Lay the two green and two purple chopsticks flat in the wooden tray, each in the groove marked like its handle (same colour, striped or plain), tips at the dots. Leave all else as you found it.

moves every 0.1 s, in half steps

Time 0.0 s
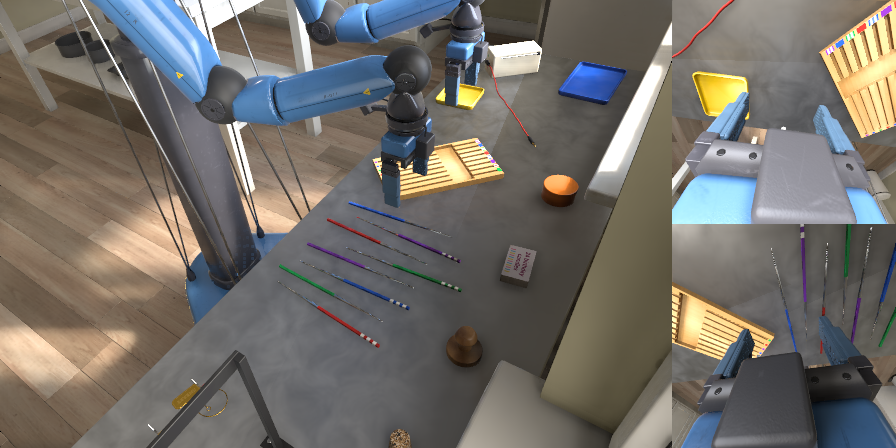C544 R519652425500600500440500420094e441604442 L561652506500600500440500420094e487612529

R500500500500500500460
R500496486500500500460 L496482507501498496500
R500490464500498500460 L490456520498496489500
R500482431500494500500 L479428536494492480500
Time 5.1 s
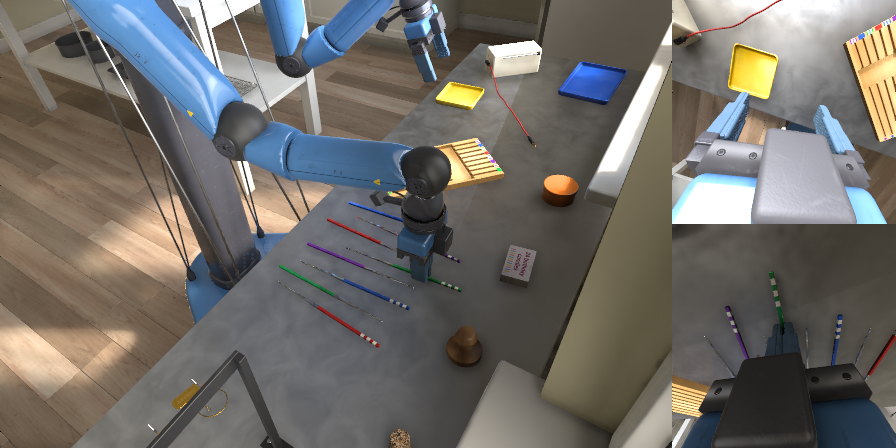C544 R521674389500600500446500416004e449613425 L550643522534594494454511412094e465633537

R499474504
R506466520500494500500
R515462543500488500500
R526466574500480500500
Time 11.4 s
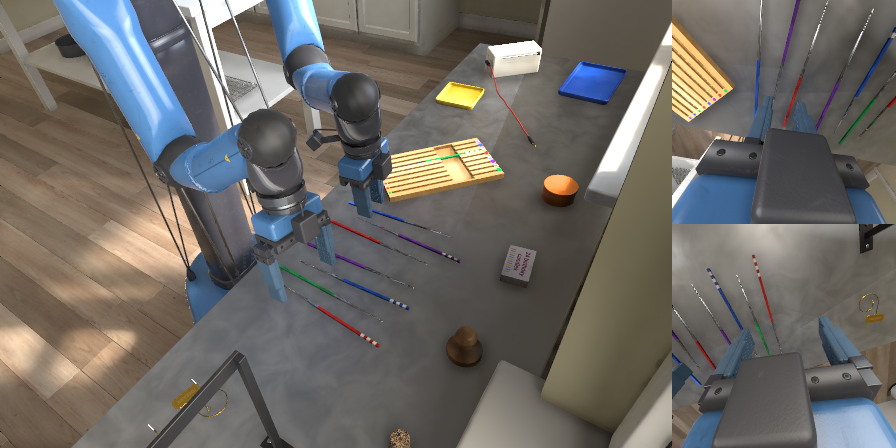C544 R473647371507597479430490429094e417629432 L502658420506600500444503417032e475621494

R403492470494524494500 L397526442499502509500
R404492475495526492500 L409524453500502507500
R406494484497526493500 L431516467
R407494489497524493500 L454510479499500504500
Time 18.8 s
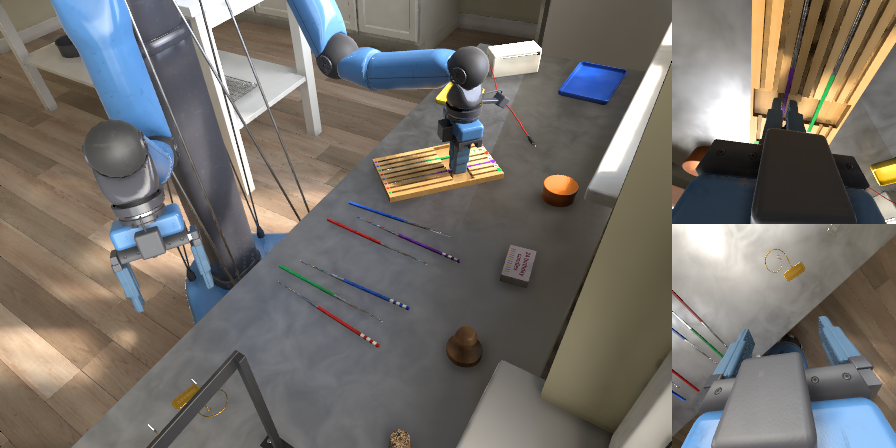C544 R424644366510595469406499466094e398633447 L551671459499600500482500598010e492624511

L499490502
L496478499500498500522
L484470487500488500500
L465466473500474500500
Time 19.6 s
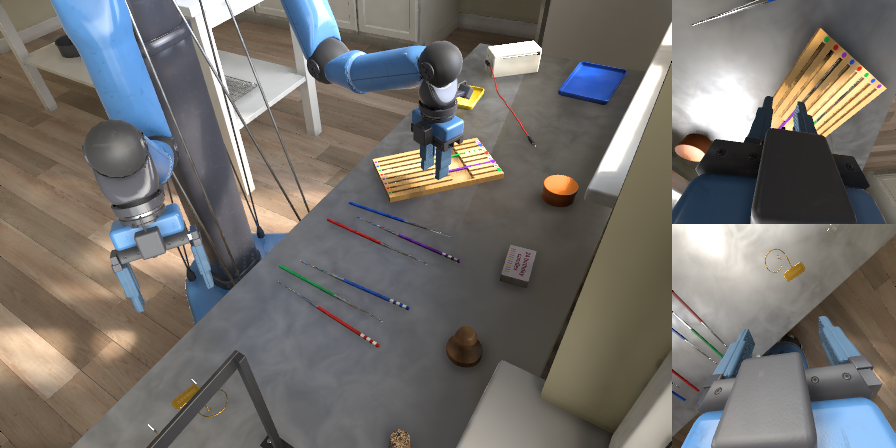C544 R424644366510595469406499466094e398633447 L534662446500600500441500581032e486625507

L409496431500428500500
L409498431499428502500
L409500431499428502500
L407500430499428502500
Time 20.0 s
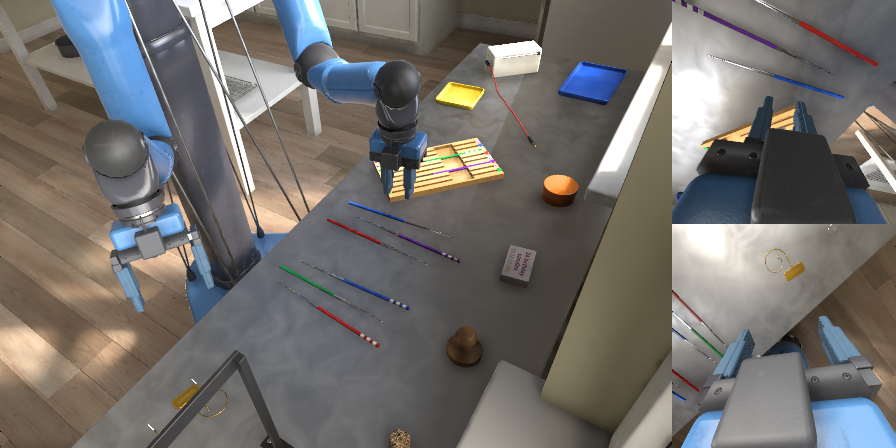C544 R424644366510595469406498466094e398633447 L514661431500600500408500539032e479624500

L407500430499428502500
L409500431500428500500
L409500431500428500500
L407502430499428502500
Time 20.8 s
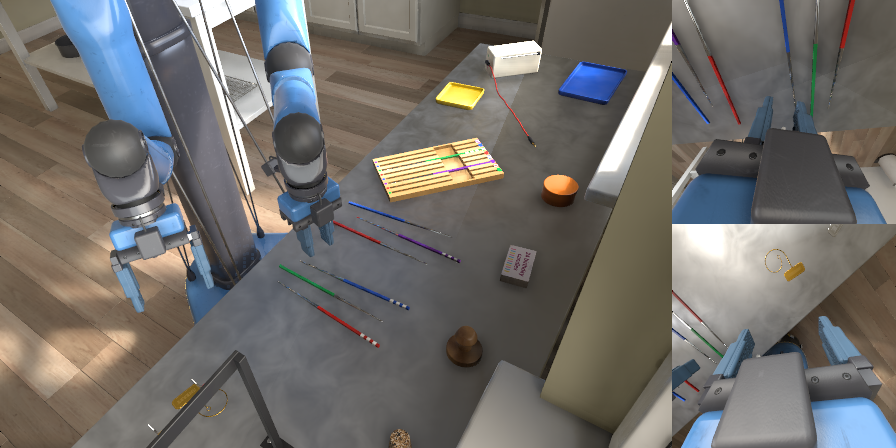C544 R424644366510595469406499466094e398633447 L474663401500600501422500438032e467613480

L449504462498458499500
L468502476497474501500
L486502488499486502500
hold
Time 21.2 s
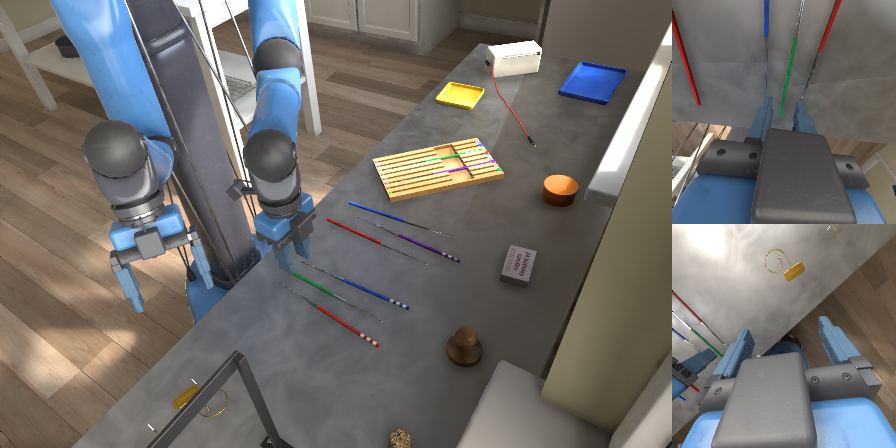C544 R424645366510595469406499466094e398633447 L466664395500600500438500422032e463608475

hold
L500500500
hold
hold
hold
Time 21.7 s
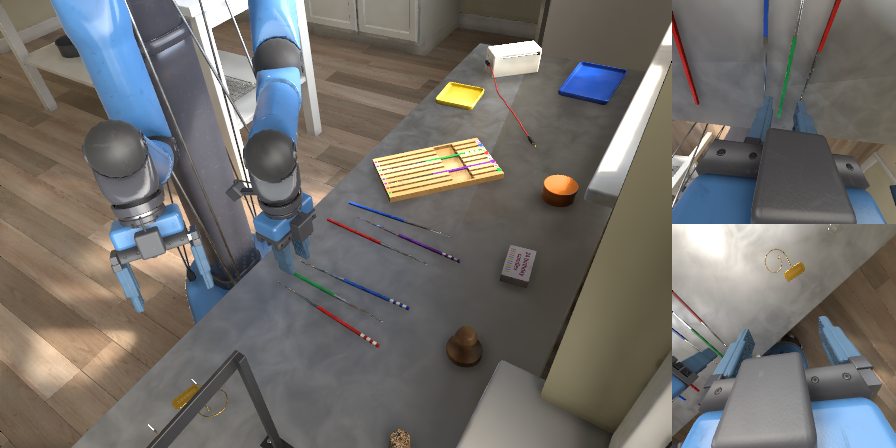C544 R424645366510595469406499466094e398633447 L466664395500600500438500422032e463608474

L513514492500500500488
L524530482
L525536480
L520534484
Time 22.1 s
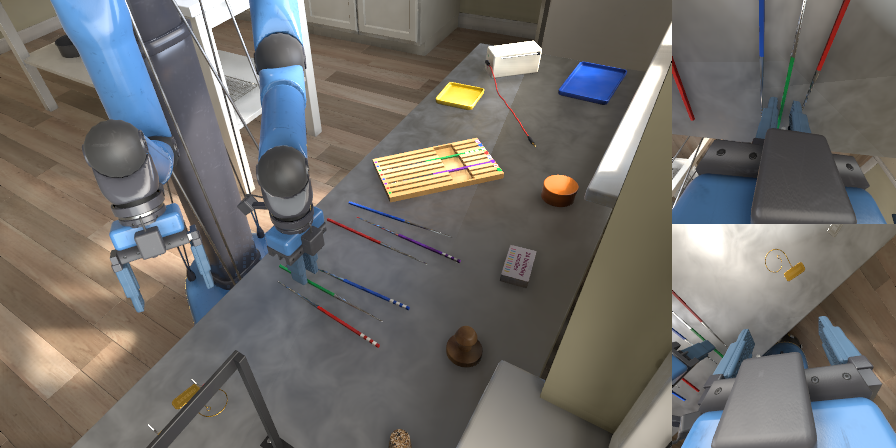C544 R424644366510595469406499466094e398633447 L470670391500600501438500422020e465605471

L511526490
L504516498498502499500
hold
hold
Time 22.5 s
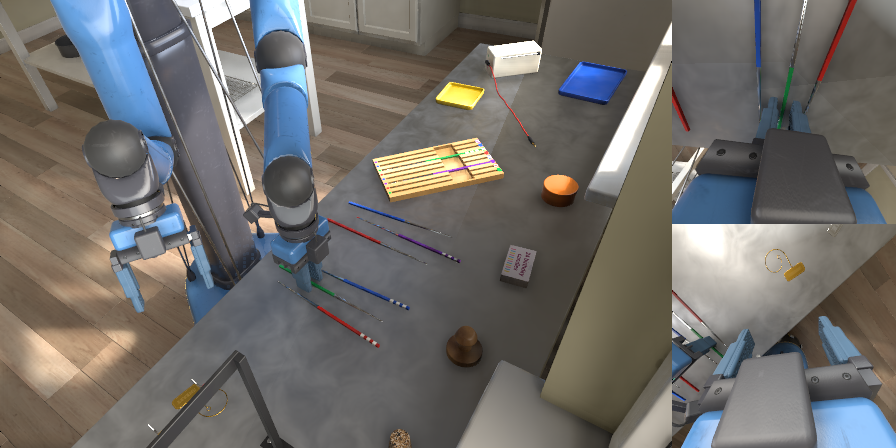C544 R424644366510595469406499466094e398633447 L471673391500600500437500422020e466603470

hold
L500500500500500500480
hold
hold
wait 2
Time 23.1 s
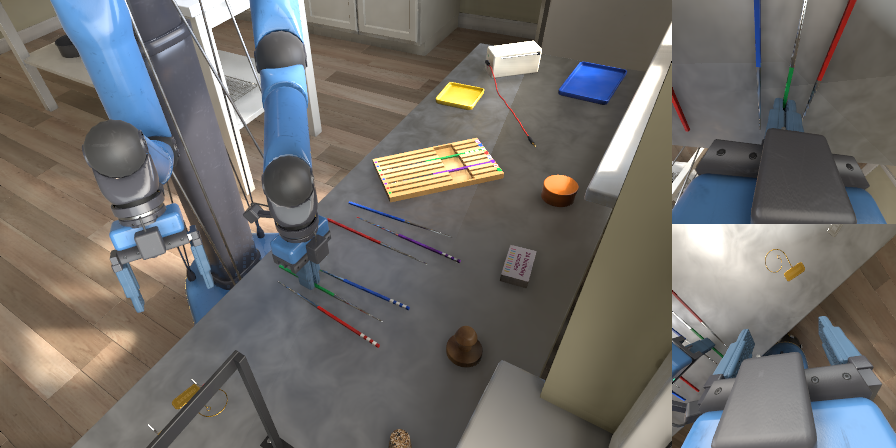C544 R424644366510595469406499466094e398633447 L471673391500600500437500422005e466603470

hold
hold
hold
L499488502
L501476503500502500500
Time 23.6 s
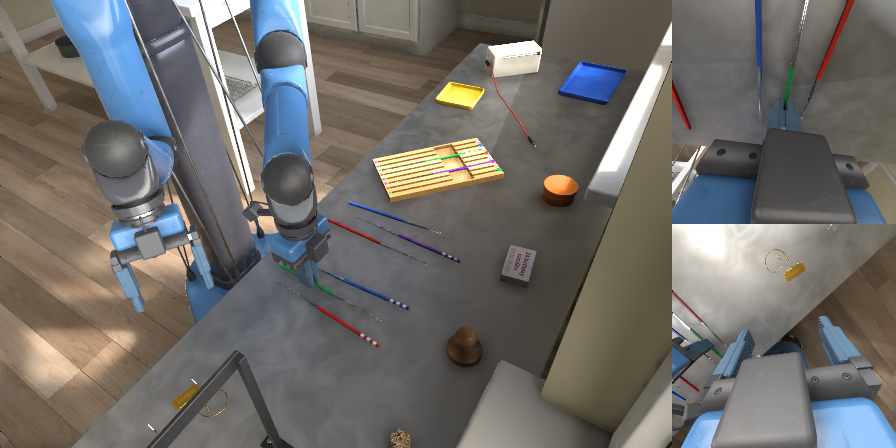C544 R424645366510595469406499466094e398633447 L471671391500600500437500422004e466604470

L516466513500512500500
L534464525500526500500
L556468542501544498500
L575474556501560498500
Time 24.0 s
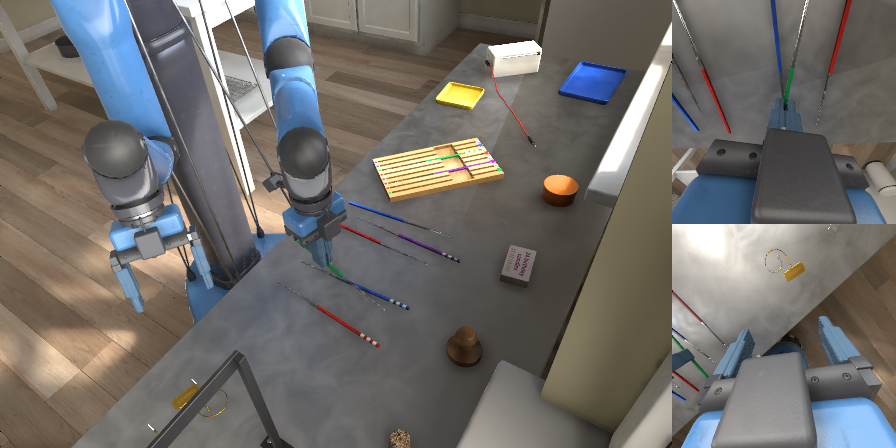C544 R424645366510595469406499466094e398633447 L480664397501600499419500441004e468609476

L587484564503568499500
L590490566504570498500
L590496566502570497500
L589500565501572498500
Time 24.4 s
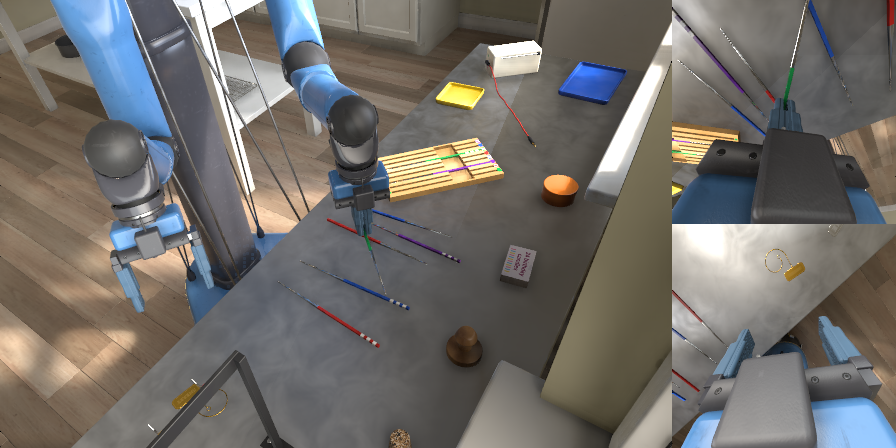C544 R424644366510595469406499466094e398633447 L497662410501600500401501483004e475617486

L588500567504572498500
L589500568504572498500
L589500565504570498500
L589500565502570497500
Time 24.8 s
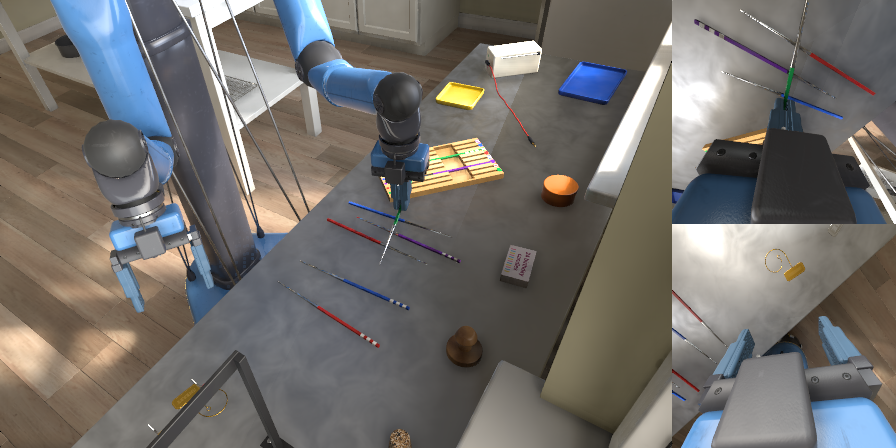C544 R424644366510595469406499466094e398633447 L519662426503600500410502543004e482620495

L589502565501572498500
L589506565503572499500
L589508565504572498500
L586510566504570498500
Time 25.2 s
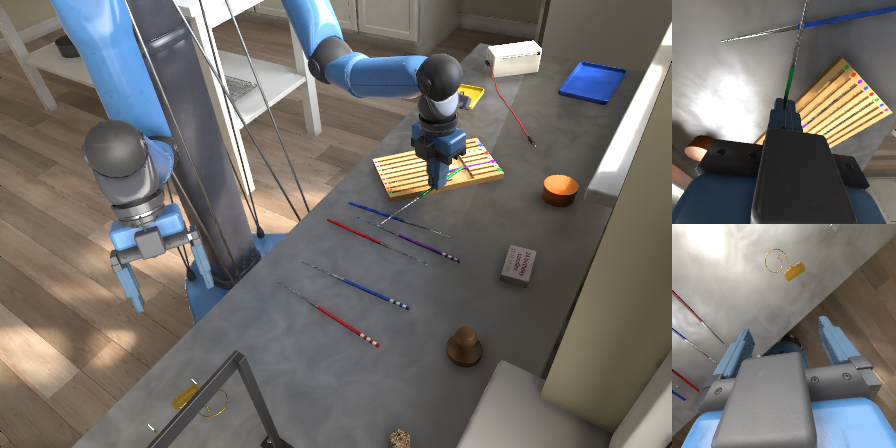C544 R424644366510595469406499466094e398633447 L539664441503600500445501583004e488622501

L579510559504564498500
L568510549504556498500
L550508537501542498500
L532506524501526498500
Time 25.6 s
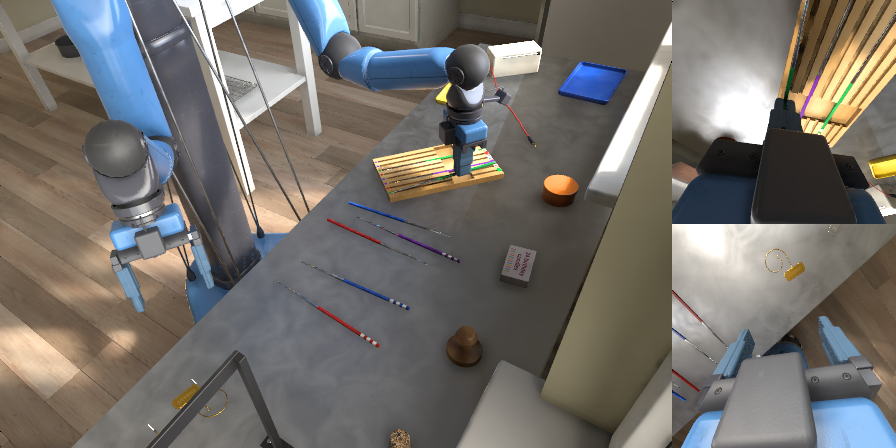C544 R424644366510595469406499466094e398633447 L552666451504600501479500598004e493622505

L514502512501512498500
hold
L500498500
L500500500500500500500
L500500500
hold
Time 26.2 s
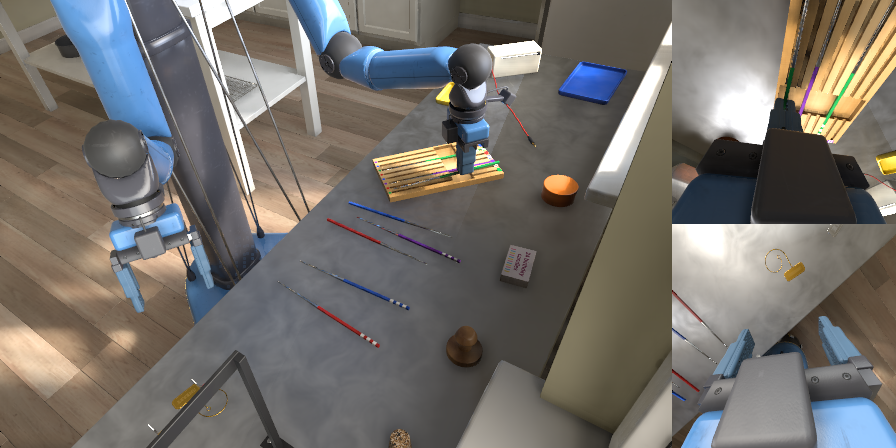C544 R424644366510595469406499466094e398633447 L553666451505600501482500598004e494622506

hold
L500504500
L500510500500502500500
L499512502
L497512501
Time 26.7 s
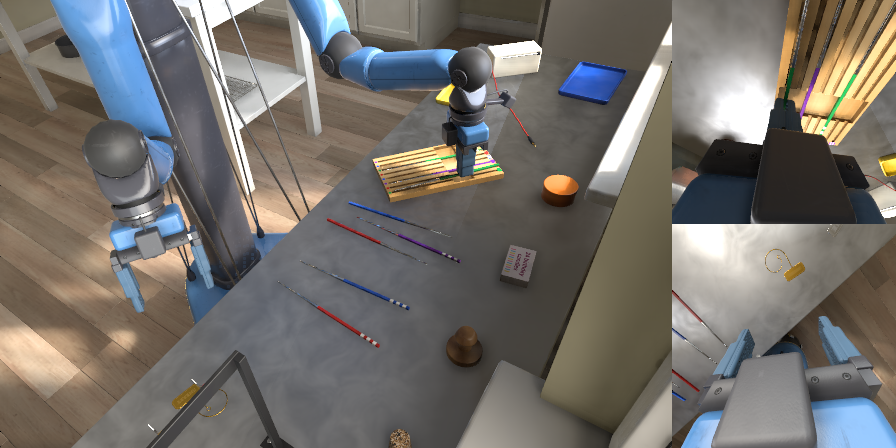C544 R424644366510595469406499466094e398633447 L553668451505600501483500599004e493622506

L496510499
L496508499499500502500
L497504501499500504500
L500504500499500504510
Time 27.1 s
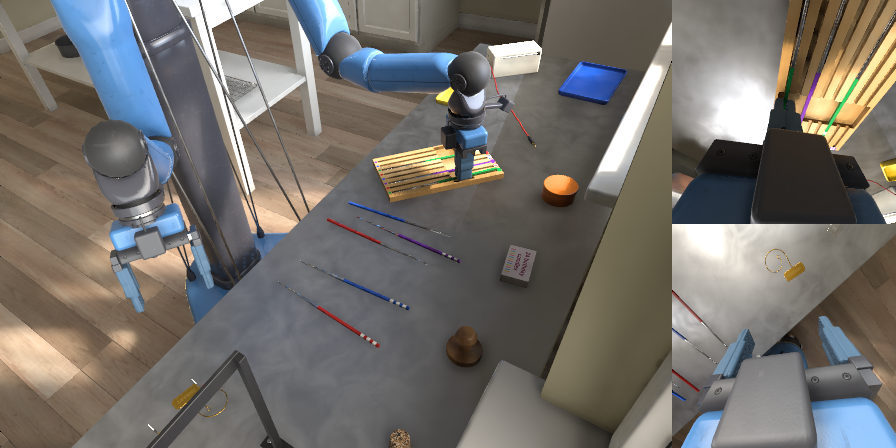C544 R424644366510595469406499466094e398633447 L552670451503600501483500599004e493622506

L500502500499500502506
hold
hold
hold
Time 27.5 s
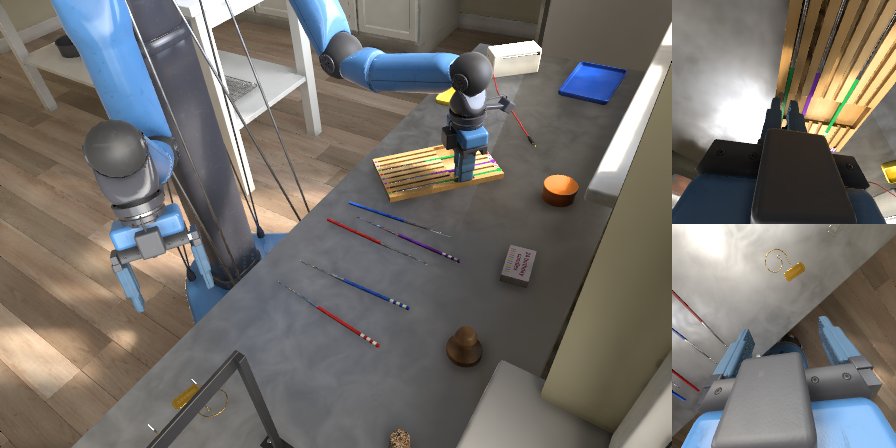C544 R424644366510595469406499466094e398633447 L552670451502600500483500599014e494622506

hold
hold
hold
L500490500
L497480498500502500522
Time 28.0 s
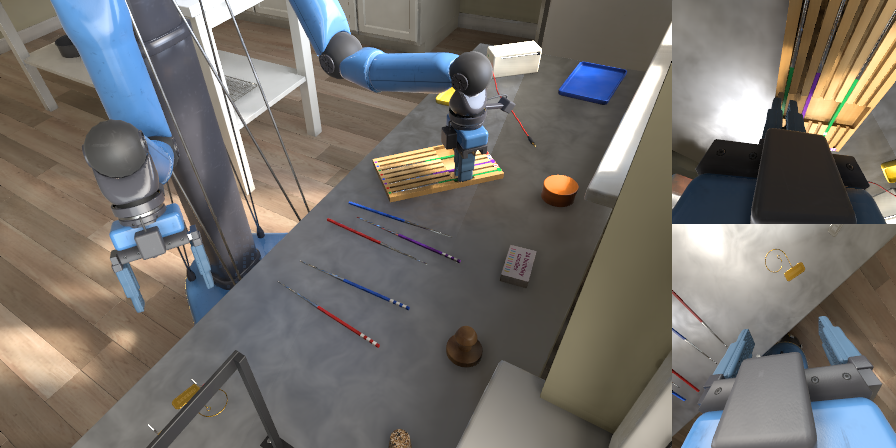C544 R424644366510595469406499466094e398633447 L552670451502600500483500599010e494622506

L490474482502508501500
L484470463502518501500
L472472436500532500500
L460478414499542502500
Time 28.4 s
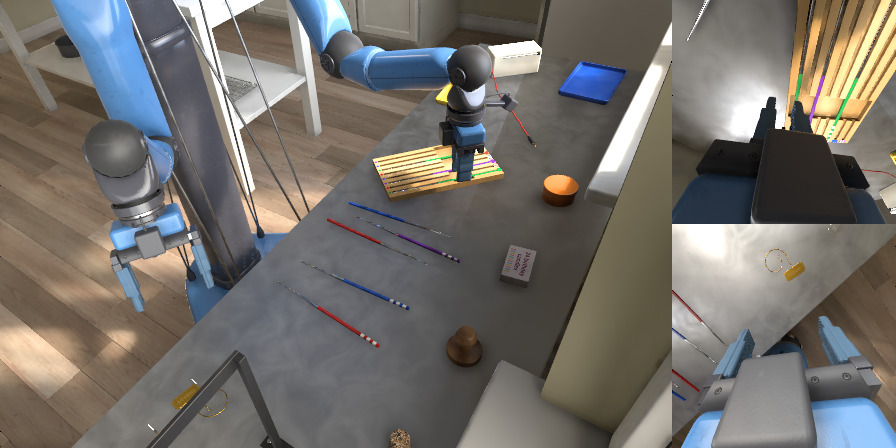C544 R424644366510595469406499466094e398633447 L550664446502600501493500600024e494619501

L455486404501548503500
L455494401502550501500
L455500401500550500500
L456504402499548502500
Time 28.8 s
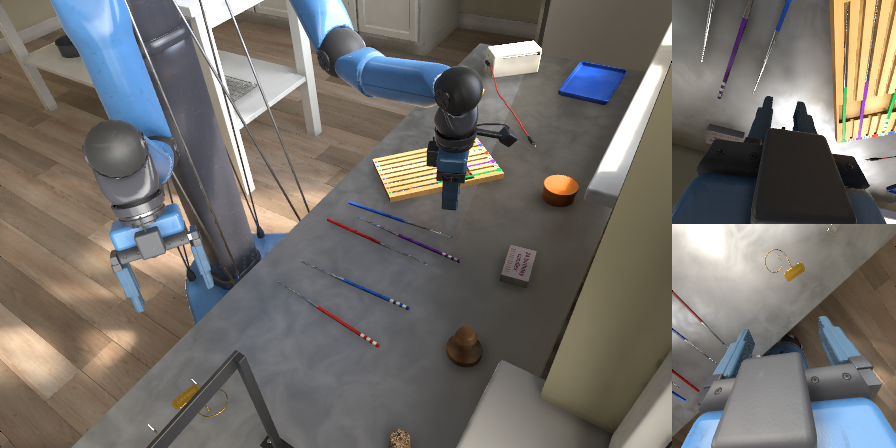C544 R424645366510595469406499466094e398633447 L539662422501600501534499594032e494611488

L458506410499544502500
L464506424499540502500
L474504445499530502500
L484502463497518501500
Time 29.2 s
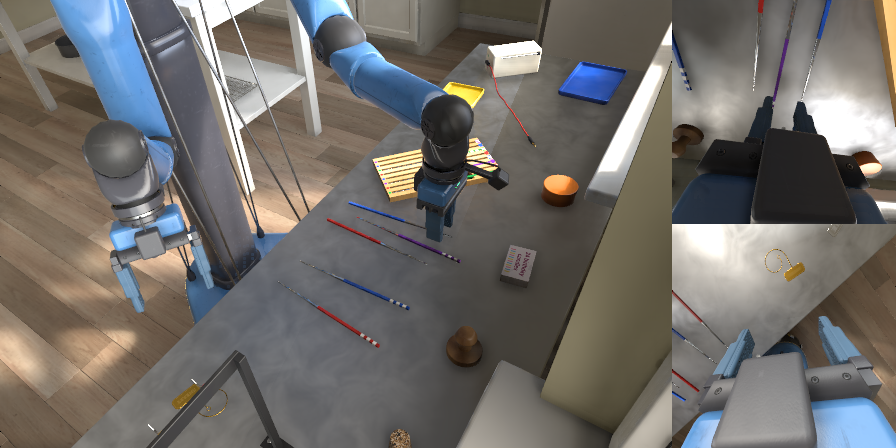C544 R424645366510595469406499466094e398633447 L531663406500600501558499581032e494601475

L492502483497508501500
L498500496
hold
hold
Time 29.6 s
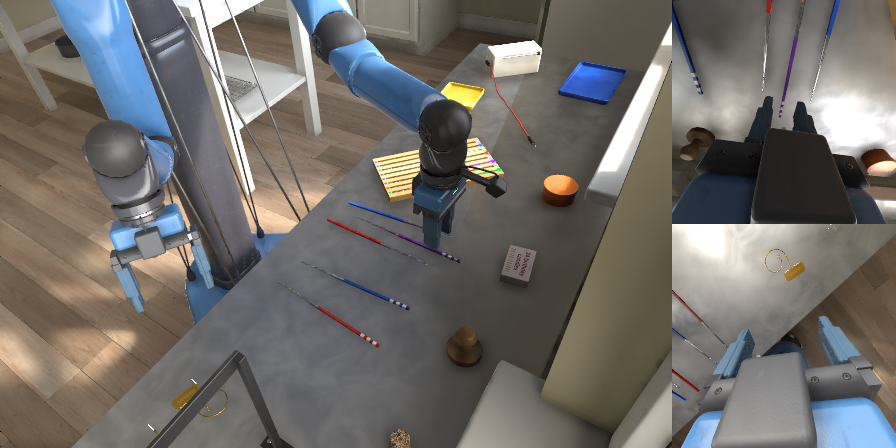C544 R424644366510595469406499466094e398633447 L530664403500600500563500578032e494599474

L500500500
hold
hold
L488514511500500500488
L475530520
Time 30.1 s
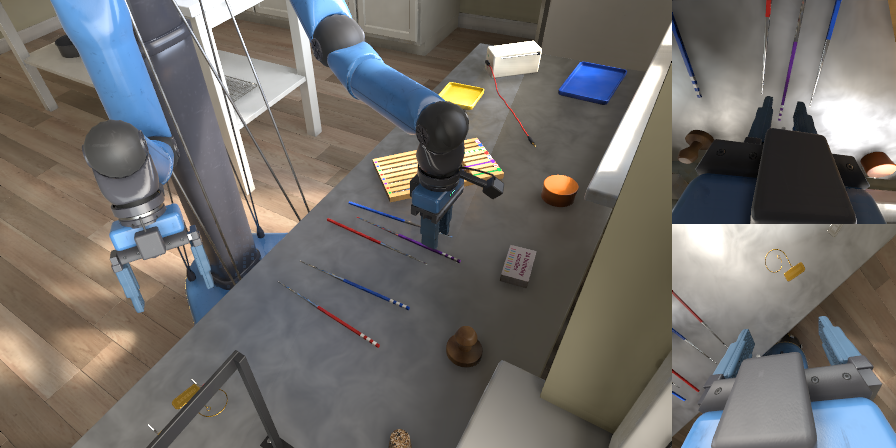C544 R424645366510595469406499466094e398633447 L528666404500600500563500578032e493601475

L474538521
L480534516
L489526510
L496516502
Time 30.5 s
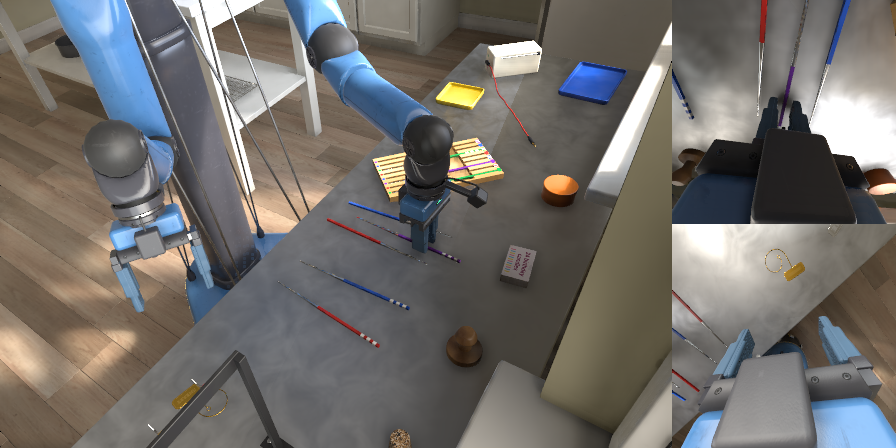C544 R424644366510595469406499466094e398633447 L525673407500600500563500578020e490606479

L500508500
hold
hold
L500498500500500500480
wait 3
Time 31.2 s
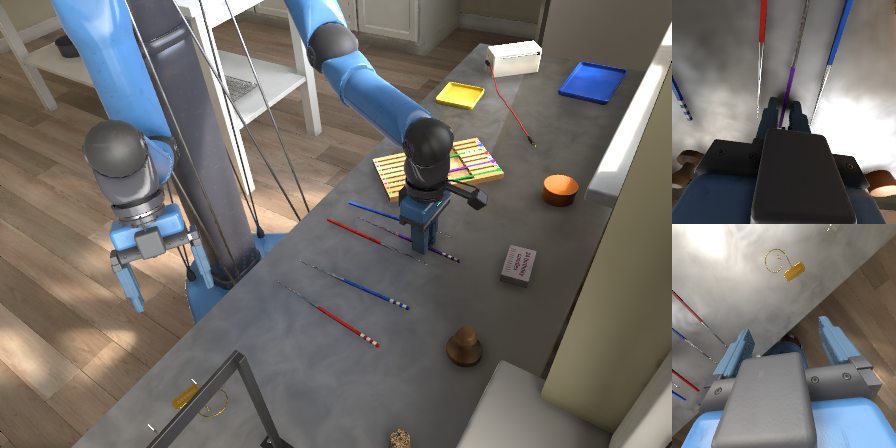C544 R424644366510595469406499466094e398633447 L525673407500600500563500578013e490606478

hold
hold
hold
hold
L499488502
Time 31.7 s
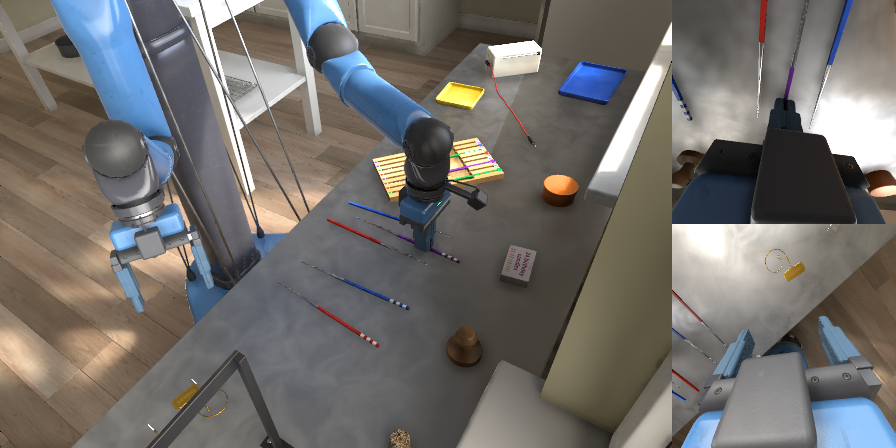C544 R424644366510595469406499466094e398633447 L525673407500600500563500578004e490606478

L501476506500498500500
L507468522501492498500
L515464546501484498500
L526466577500474500500
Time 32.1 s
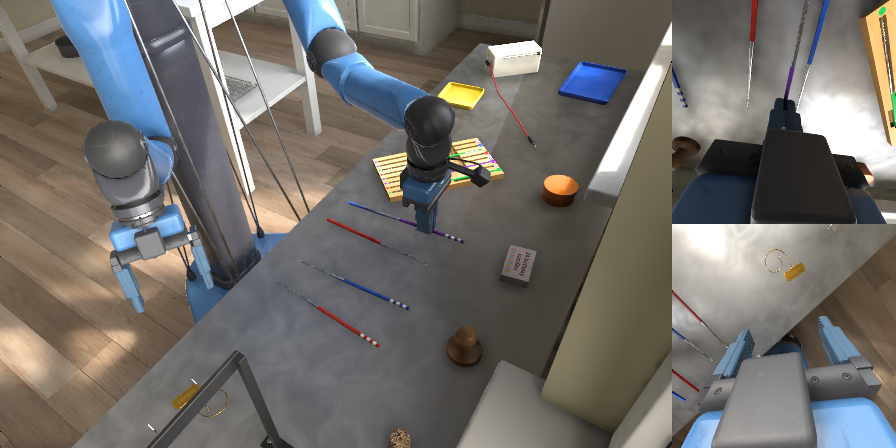C544 R424645366510595469406499466094e398633447 L527666414501600500555500583004e489610483

L533474603501466498500
L538484618501462498500
L540490622501460498500
L540498622501458498500
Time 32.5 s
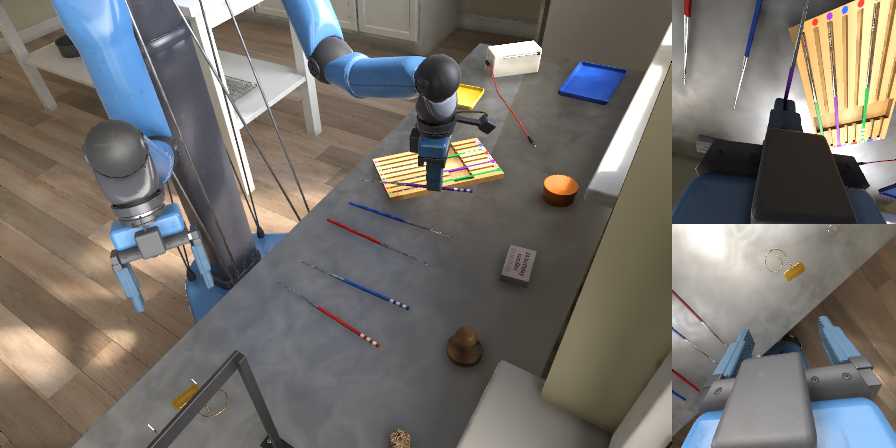C544 R424644366510595469406499466094e398633447 L535662439502600499529500596004e488621500

L540504622502458497500
L540510622502458497500
L538512621501460498500
L535512611499464497500
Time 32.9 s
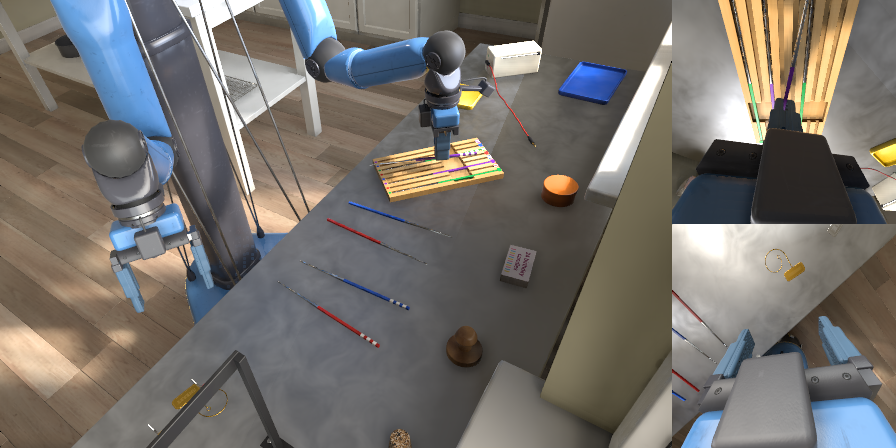C544 R424644366510595469406499466094e398633447 L544664465504600500499500600004e485628515

L531510595499468497500
L524508569501476498500
L515506546501484498500
L507504522501492498500
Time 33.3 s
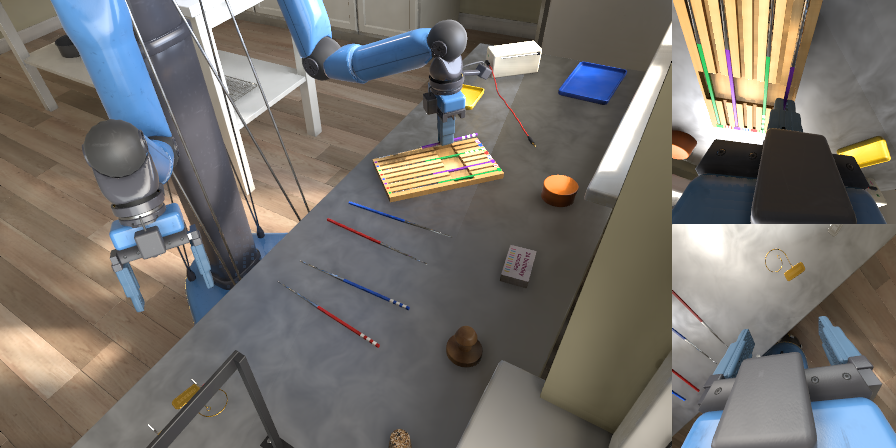C544 R424644366510595469406499466094e398633447 L548666478505600501484500599004e483630522

hold
hold
hold
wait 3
L501504503
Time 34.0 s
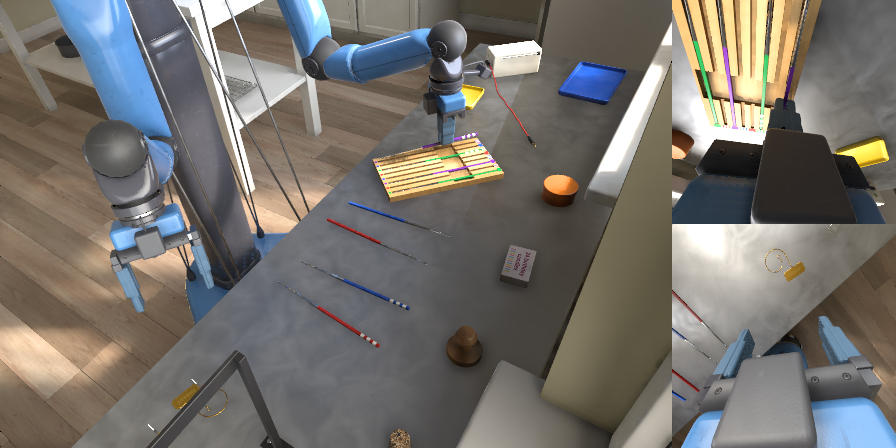C544 R424644366510595469406499466094e398633447 L548666479505600501483500598004e482630523

L501510503
L499512502
L498512499
L497510498499500502500
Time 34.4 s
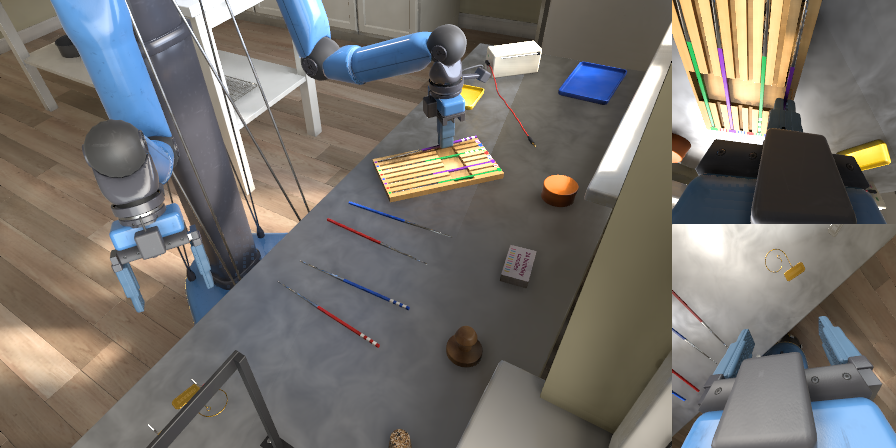C544 R424644366510595469406499466094e398633447 L548669479505600501483500598004e482630523

L496506499
L497504501499500504500
L498504499499500504510
L500502500499500502506
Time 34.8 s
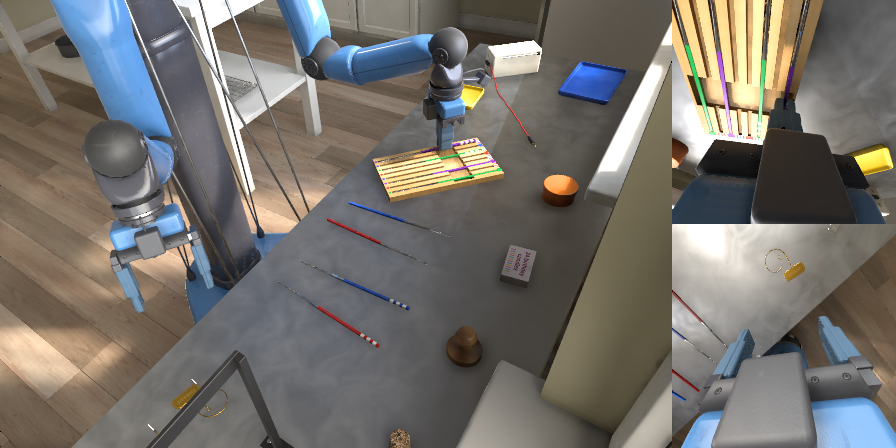C544 R424644366510595469406499466094e398633447 L547670479503600501483500598004e482630523

hold
hold
hold
hold
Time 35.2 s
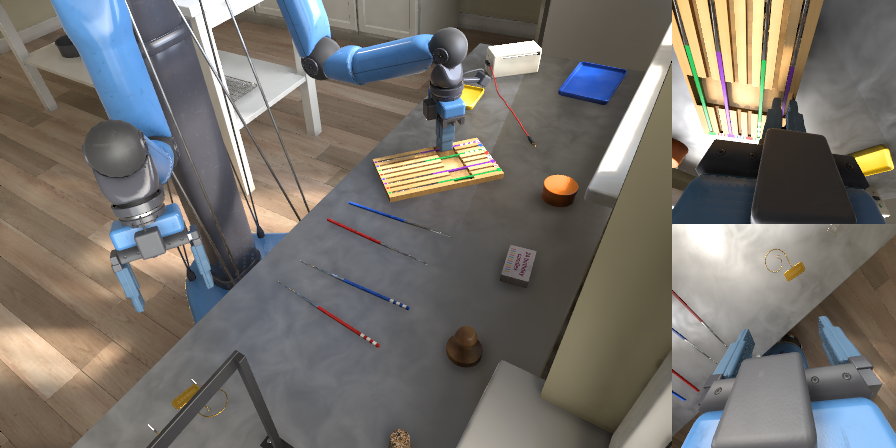C544 R424644366510595469406499466094e398633447 L547670479502600500482500598010e482630523

hold
hold
L500490500
L501478503500500500540
L508460513499500497540
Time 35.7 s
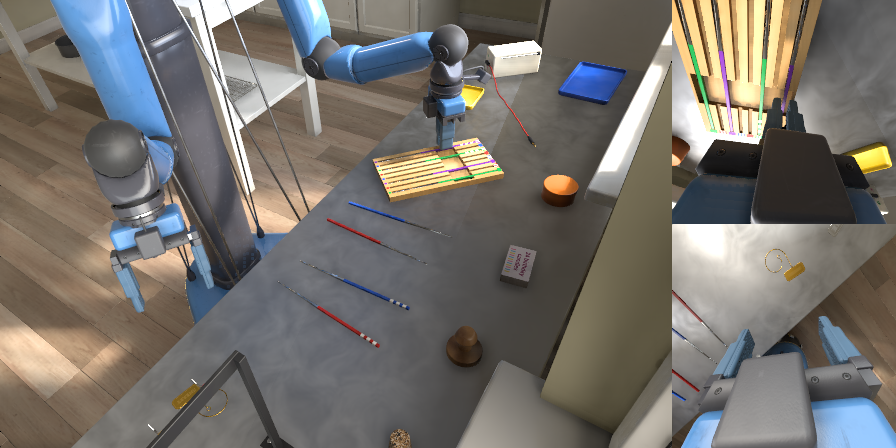C544 R424644366510595469406499466094e398633447 L547669479502600500483500598010e482630523

L517444525498500492540
L528432545493500481540
L535426563490500475540
L537428572493500474540
